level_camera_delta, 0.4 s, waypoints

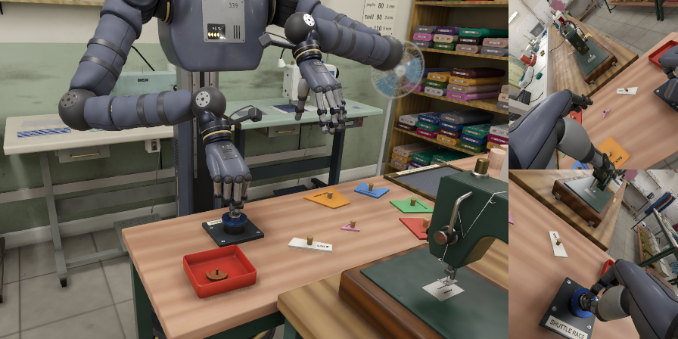R -23 371 728, 1 100 0, 47 -1 -88, 0, tips 14 36 125, 17 50 125, 6 45 67, -10 42 58, -22 41 53. L 141 221 876, 0 100 0, -44 0 90, 96, tips 15 12 123, 21 -106 124, 4 -106 125, -13 -107 122, -28 -104 102. Camera 434, 1 36 93, 100 -4 0

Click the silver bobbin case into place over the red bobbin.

R500499500501500501500t502509498i501497498m500500500r500500500l501500500 L500500499
